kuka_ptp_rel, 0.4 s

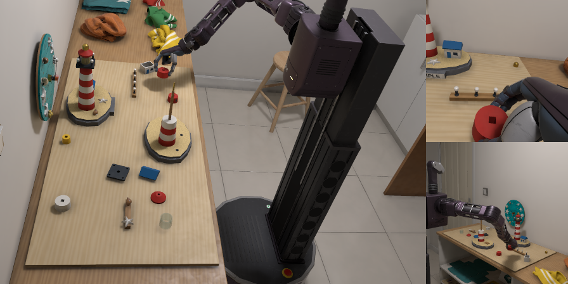R joints 97 71 -139 102 5 -20 139, 497 -322 91, 23 45 -86, 89 -45 0, 40, tips 13 11 104, 20 64 105, 5 64 105, -9 36 47, -18 35 43. Torso joints 715. Base. Camera 650 1176 1032, -21 -74 -64, -98 13 17

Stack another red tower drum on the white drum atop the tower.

PTP_REL {A1 -2.08, A2 -1.06, A3 13.52, A4 7.86, A5 17.52, A6 -20.58, A7 -7.76}
GRIP(25.0)
SET_torso({t1 0.9})
